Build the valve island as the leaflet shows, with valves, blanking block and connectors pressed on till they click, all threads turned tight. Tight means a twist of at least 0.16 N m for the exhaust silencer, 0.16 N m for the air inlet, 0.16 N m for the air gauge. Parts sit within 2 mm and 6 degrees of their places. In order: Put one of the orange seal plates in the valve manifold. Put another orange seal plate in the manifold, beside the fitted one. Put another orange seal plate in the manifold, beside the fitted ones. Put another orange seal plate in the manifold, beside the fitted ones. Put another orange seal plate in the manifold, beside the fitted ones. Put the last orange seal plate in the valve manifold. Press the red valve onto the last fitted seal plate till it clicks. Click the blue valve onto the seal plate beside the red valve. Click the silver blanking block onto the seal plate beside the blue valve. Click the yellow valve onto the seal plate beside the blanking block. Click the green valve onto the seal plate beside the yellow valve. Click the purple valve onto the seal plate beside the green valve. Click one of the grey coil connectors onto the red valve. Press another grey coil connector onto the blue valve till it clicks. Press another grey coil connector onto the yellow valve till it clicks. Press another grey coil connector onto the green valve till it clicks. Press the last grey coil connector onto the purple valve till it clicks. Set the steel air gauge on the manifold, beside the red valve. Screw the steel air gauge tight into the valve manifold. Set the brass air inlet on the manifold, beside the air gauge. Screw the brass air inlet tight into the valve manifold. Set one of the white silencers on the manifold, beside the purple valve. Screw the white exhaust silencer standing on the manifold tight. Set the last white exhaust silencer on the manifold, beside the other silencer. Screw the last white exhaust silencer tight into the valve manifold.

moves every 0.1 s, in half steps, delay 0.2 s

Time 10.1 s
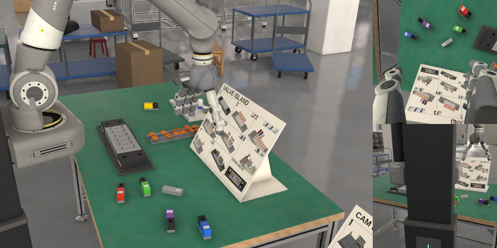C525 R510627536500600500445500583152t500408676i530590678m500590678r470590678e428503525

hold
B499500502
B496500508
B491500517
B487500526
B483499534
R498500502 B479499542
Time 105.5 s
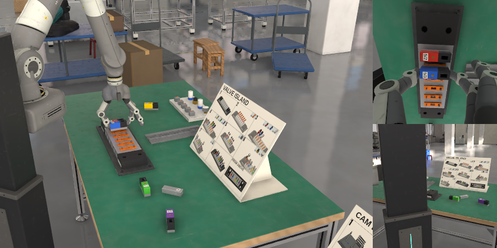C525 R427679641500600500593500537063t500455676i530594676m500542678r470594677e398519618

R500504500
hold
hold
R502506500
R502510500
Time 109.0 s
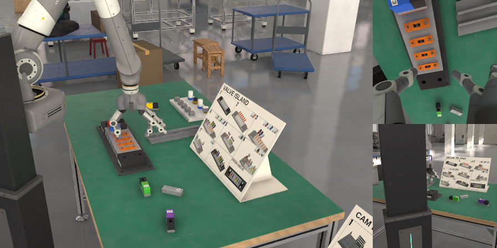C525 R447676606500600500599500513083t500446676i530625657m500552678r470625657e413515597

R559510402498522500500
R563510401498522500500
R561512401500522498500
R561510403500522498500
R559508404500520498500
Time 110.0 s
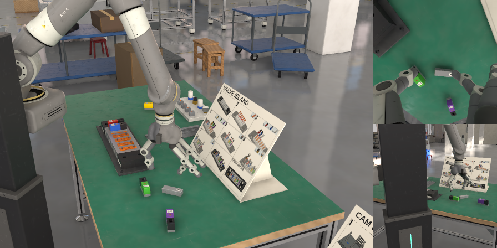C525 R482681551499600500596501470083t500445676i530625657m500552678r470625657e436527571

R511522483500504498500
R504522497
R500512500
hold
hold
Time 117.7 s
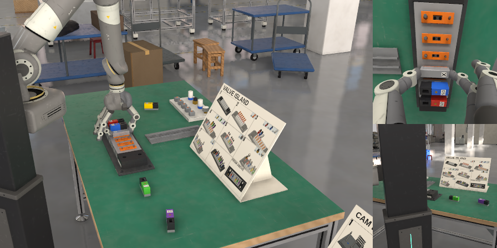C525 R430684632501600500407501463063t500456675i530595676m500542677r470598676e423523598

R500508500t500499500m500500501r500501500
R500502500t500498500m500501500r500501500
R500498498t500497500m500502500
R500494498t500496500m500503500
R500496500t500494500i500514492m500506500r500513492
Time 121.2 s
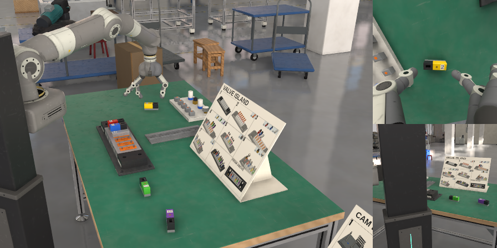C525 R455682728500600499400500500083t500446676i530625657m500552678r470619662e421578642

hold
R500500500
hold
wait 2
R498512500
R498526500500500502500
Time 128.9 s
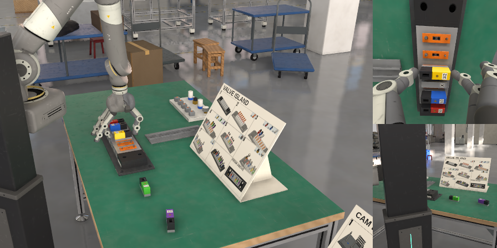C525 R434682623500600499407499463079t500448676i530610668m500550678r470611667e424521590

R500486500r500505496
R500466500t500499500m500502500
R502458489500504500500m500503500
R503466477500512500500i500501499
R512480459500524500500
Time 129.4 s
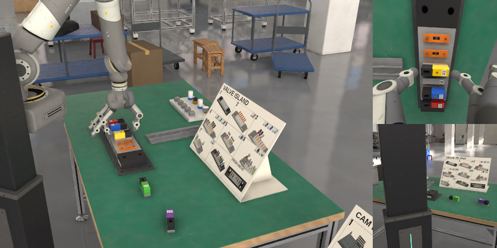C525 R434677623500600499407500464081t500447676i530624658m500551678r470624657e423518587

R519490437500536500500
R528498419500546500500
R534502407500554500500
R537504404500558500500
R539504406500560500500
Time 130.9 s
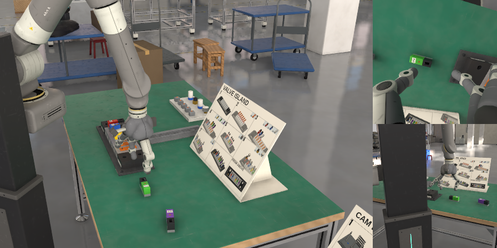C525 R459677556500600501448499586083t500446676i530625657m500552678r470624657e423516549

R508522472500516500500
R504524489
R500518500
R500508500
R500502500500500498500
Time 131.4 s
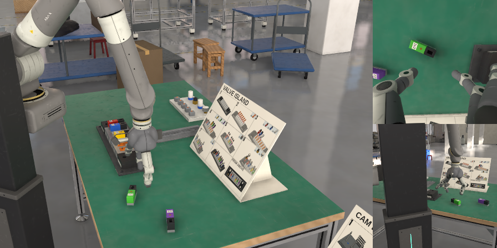C525 R463683546499600501468499595083t500446676i530625657m500552678r470624657e427521543

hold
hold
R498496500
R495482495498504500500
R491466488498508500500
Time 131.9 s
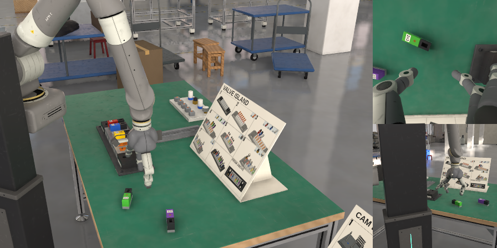C525 R463683546500600500468500595083t500446676i530625657m500552678r470624657e428522544

R478462472500518500500
R464470454500528500500
R457488444500534500500
R459504443500534502500
R466520456500526502500
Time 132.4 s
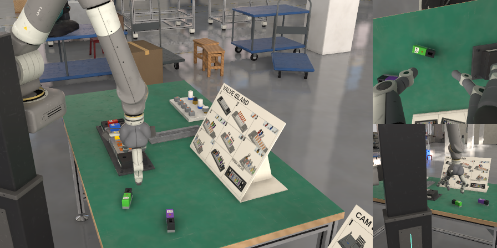C525 R457675538500600500485500599083t500446676i530625657m500553678r470624657e420516542

R477532470500518500500
R488532484500510500500
R497524495
R498514500
R500504500
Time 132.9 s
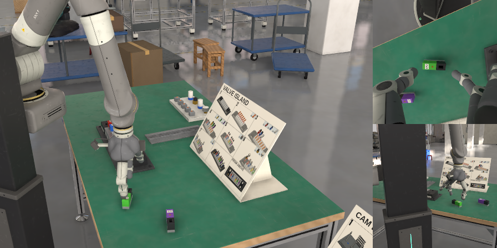C525 R450681529500600500504500600083t500446676i530625657m500553678r470624657e420518536

hold
hold
hold
R500512500
R500526500498500498500
R500534500
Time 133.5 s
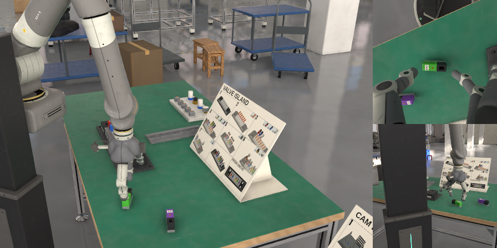C525 R450683529499600500504500600083t500446676i530625657m500553678r470624657e422520536

R500536500500500500500t500504500m500496500
R498530498t500512500m500488500
R498522498m500488500
R500510502t500506500m500494500
Rt500507499i500497502m500487498r500498502
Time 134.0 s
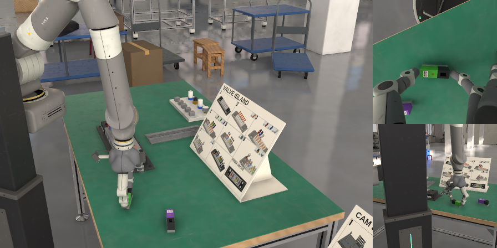C525 R450691529500600500504500600076t500450676i530625657m500548678r470624657e429526535

Rt500520495i500493506m500469492r500493506
Rt500532491i500493506m500453484
Rt500532491i500492506m500454483r500492506
Rt500534490i500492506m500451482r500492506
R500496500i500492506r500492506
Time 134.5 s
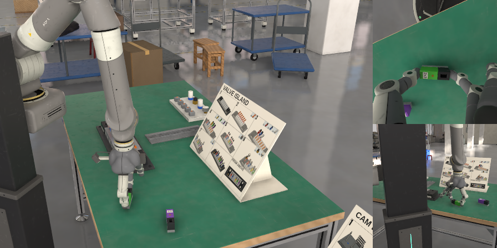C525 R450693529500600500504500600063t500456676i530618662m500542678r470618662e430527535

R500482502500502500500t500533491i500492505r500492505
R500468510500504500500i500492505r500492505
R496466529500512500500i500492505r500492505
R495468552500522500500i500492505r500492505
R497468574500530500500i500492504r500493504
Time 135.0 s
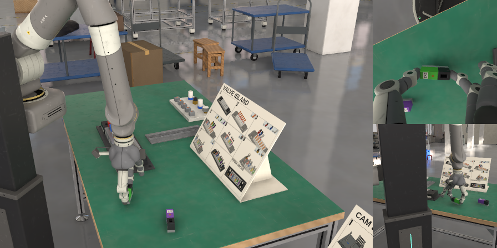C525 R450688531500600500506500600063t500456675i530606670m500542678r470606671e428524536

R495468591500538500500
R492470600500540500500
R491472602500540502500i500497501
R489476604500540502500
R487480605500540500500
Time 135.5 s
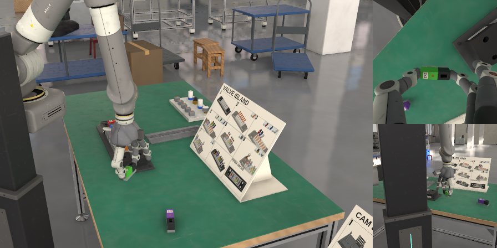C525 R449680554500600499539501592063t500456675i530597675m500542678r470598675e423516555

R485484603500540500500
R485484601502538500500
R482486600502538502500e471492557
R482488600500536502500e471496555
R482490598500536500500
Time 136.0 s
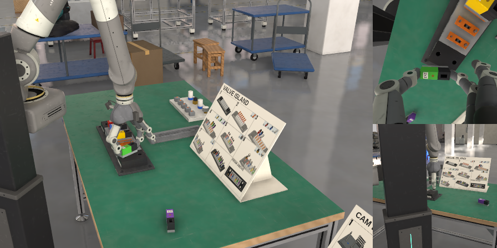C525 R445675582500600499571500570063t500456675i530595676m500542678r470598675e416512578

R481492594502534500500
R480494582502530500500
R484498569502524500500
R488508551500518500500
R492520532500512500500
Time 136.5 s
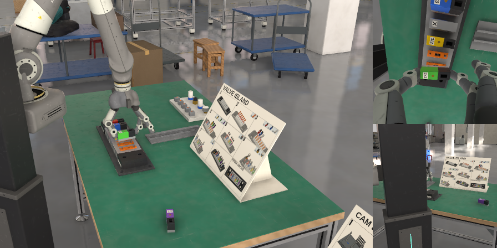C525 R440673606500600499589500546063t500456675i530595676m500542678r470598675e407511595

R497526517
R501524504
R500514500
hold
R498500498
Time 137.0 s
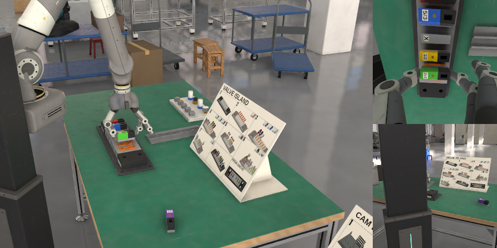C525 R438678614500600499593501537063t500456675i530595676m500542678r470598675e409515603

hold
hold
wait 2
R500500500500502500500
hold
R500504500
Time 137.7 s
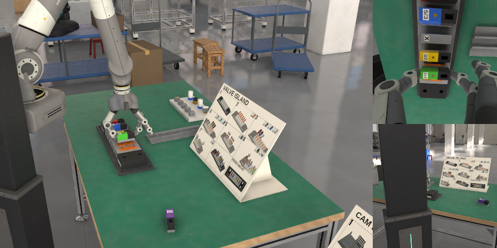C525 R438679614500600500593500538063t500456675i530595676m500542678r470598675e409516602

R500506500
R500508500
R498510498
hold
R502504500
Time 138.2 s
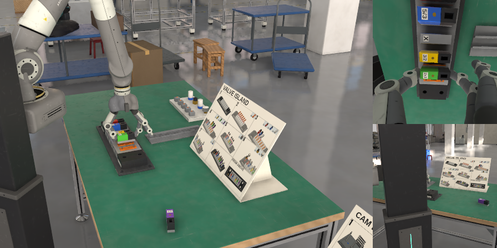C525 R438680614500600500593500537063t500456675i530595676m500542678r470598675e411517603

hold
hold
hold
R500508500
R500512500
R502516500
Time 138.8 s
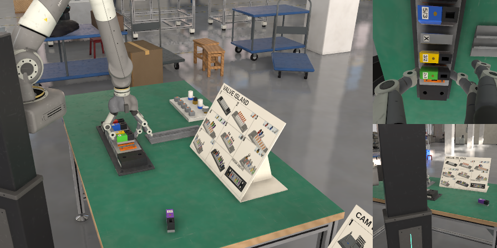C525 R438681614500600500593500537063t500456675i530595676m500542677r470598675e411517603

R502518500
R500520500
R500520500t500525494m500462489r500499500
R500516500t500509499m500486498
R500510500t500499500m500500501r500501500
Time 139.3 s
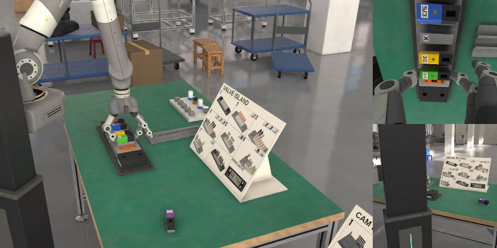C525 R438682614500600500593500537063t500456675i530595676m500542677r470598675e413518604

R500504500t500498500m500502500r500501500
R500498500t500497500m500503500
R500496500t500497500m500503500
R500496500t500494500i500514493m500505500r500512492
Ri500517491r500519488
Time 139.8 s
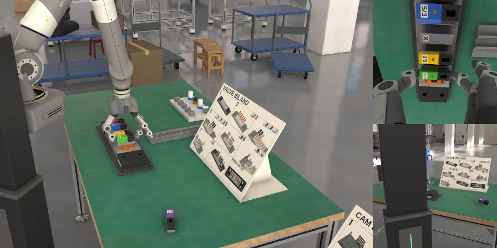C525 R438682614500600500593500537070t500452675i530595676m500545677r470599675e413518604

Rt500497500i500517490r500520487
Ri500516489r500514489
Ri500513490r500508493
Ri500509492
R500488500i500505496r500503497
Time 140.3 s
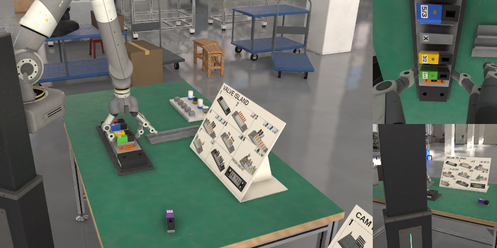C525 R438682614500600500593500537078t500448675i530618663m500549678r470619662e412518603

R500468500r500503497
R502460491500504500500t500497501m500503501
R508468478500510500500r500503497
R516482460500518500500r500503497
R526492437500528502500t500499500m500501500
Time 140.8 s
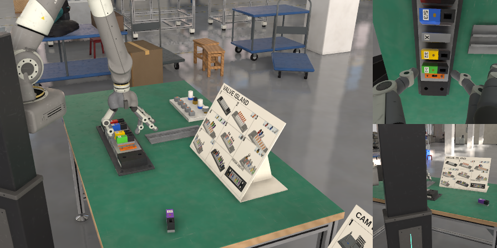C525 R438675612500600500594500535081t500447676i530625657m500551678r470618663e408514601

R532500418500538502500r500505496
R539504404500544500500
R542504399500546500500r500505496
R544504399500548500500r500505496
R544504399498548500500r500504496
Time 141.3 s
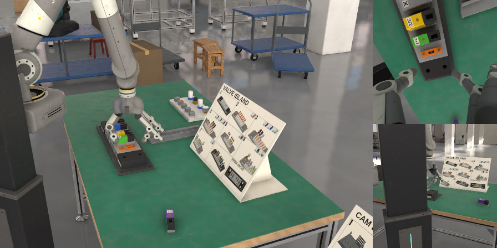C525 R447674591499600501600501502084t500445676i530625657m500552678r470620661e412512591

R544504399498548498500
R545504401500546498500r500504496
R542504399500546500500r500503497
R544504399498548500500
R544504399498548498500
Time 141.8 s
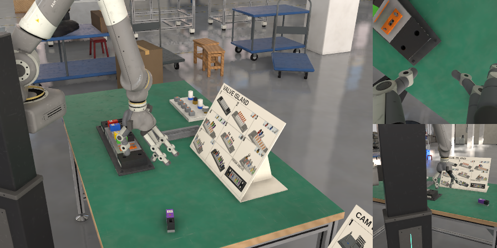C525 R458675566500600501592501461084t500445676i530625657m500552678r470621661e421515578

R544506399498546498500r500503497
R542506399500546500500
R544506399500548500500r500503497
R544506399498548498500r500503497
R543506401498546498500r500503497
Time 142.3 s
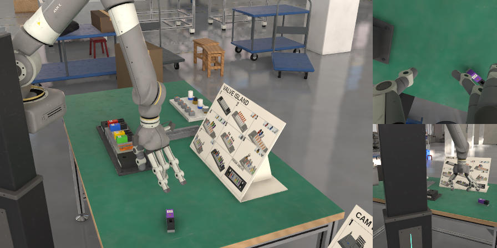C525 R471677535499600501561501421084t500445676i530625657m500552678r470619662e432522568

R541504404500544498500r500503497
R539504412500540498500
R533502424498536498500
R526504437498530498500
R521510453500522498500r500506495
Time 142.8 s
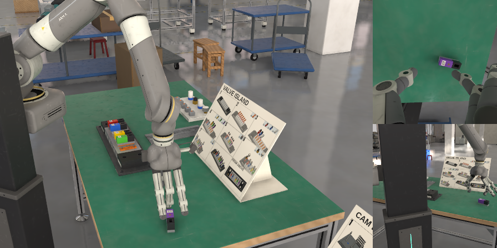C525 R483678509500600501523501403084t500445676i530625657m500552678r470616665e442534560

R512518471500514500500
R504522489
R500518500r500505496
R500508502r500505496
Rr500505496
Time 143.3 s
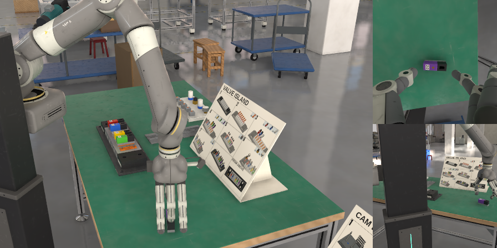C525 R486682500499600501508501400084t500445676i530625657m500552678r470618663e447542555

Rr500504496
hold
hold
R498512498498498498500
R498526498
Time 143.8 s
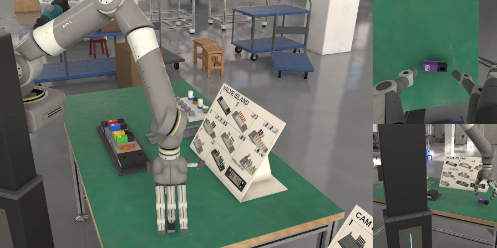C525 R486683500500600501509501400084t500445676i530625657m500552678r470624658e448542555

R498534498
R500534498t500504500m500496500
R500530500t500512500m500488500
R500522502
R500510500t500512500m500489500
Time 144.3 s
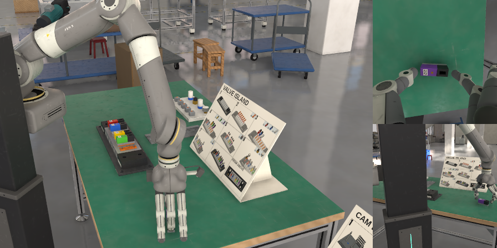C525 R486691500500600500509500400080t500447676i530625657m500550678r470624657e450546553

Rt500507499i500499501m500488498r500498502
Rt500519496i500496504m500470492r500494505
R500502500t500530492i500492507m500453483r500493506
Rt500531491i500491507m500453482r500492506
Rt500534490i500492506m500450481r500492506
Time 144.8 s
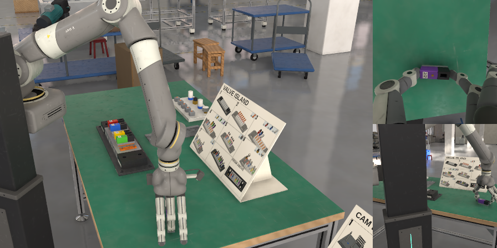C525 R486693500500600500509500400064t500455676i530622659m500542678r470621660e451548553

R500498500t500533491i500492506m500451482r500492506
R497482505500498500500i500492505r500492505
R494466511500494500500t500532491i500492505m500452482r500492505
R486460532500484500500i500494504r500492505
R479464554500472500500i500493504r500492505
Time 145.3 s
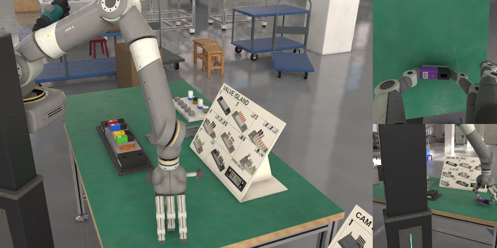C525 R486690500500600500511500401063t500456676i530609670m500542678r470609669e450547553

R469468574500462500500r500492504
R462470590500454502500i500497501r500494503
R459472595500452502500i500497501r500495502
R459478598500450502500i500497501r500496502
R459482598500450502500i500495502
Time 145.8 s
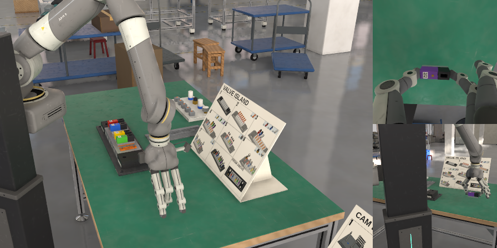C525 R479682516501600500539499408063t500456676i530601674m500542678r470598675e441533560

R457484599500450502500
R457486599500450502500
R457490599502450502500
R457492599502450502500
R457494599500450500500
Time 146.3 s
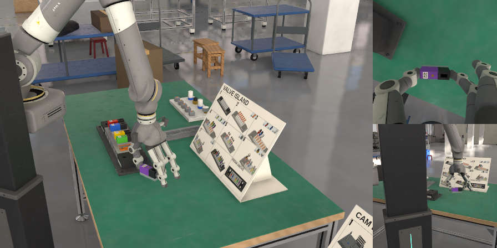C525 R467677544501600499577499437063t500456676i530596676m500542678r470595676e429520570

R458494601500450500500
R458494601500450502500
R457494599502450502500
R457494599502450502500
R459494595500454502500
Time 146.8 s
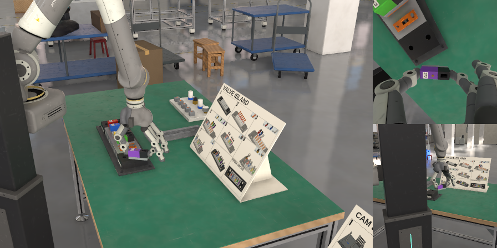C525 R456675572501600500598499481063t500456676i530596676m500542678r470595677e419514580

R462492590500456500500
R467494578500462500500
R472496563502468502500
R481504547502476502500
R488514531500484500500
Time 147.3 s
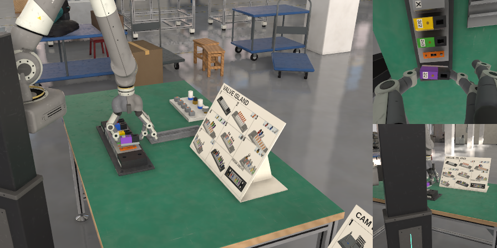C525 R445674597501600500597499525063t500456676i530596676m500542678r470595677e410512592

R493522516
R497524505
R502514498
R500504498
R498500500502500500500
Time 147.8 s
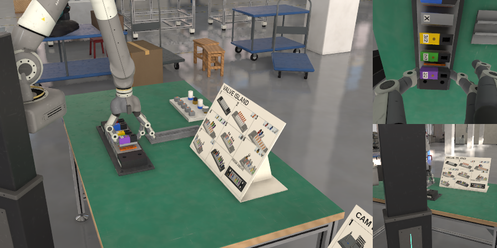C525 R442678604500600500593500537063t500456676i530596676m500542678r470595677e412515596

hold
hold
hold
hold
R500500500498500500500
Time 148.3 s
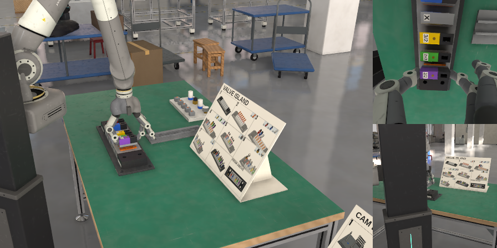C525 R441679604500600501593499537063t500456676i530596676m500542678r470595677e414515596

R502500498
R502504498
R502506498
R500508500
R500510500
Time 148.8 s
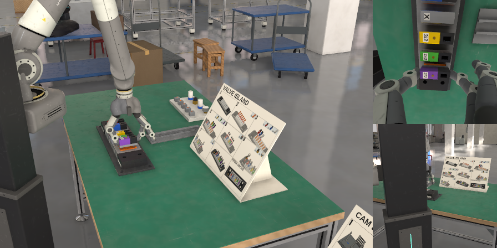C525 R442679604500600500593500537063t500456676i530596676m500542678r470595677e414516596

hold
R500504502
hold
hold
hold
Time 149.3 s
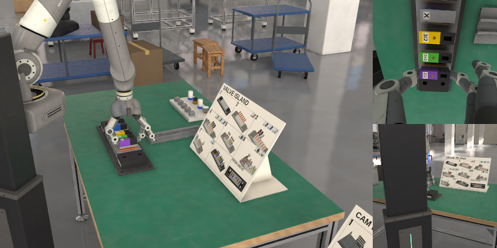C525 R441681604500600500593500537063t500456676i530596676m500542678r470595677e415517597

R502508500
R500514500
R500516502
R500520502
R500522502
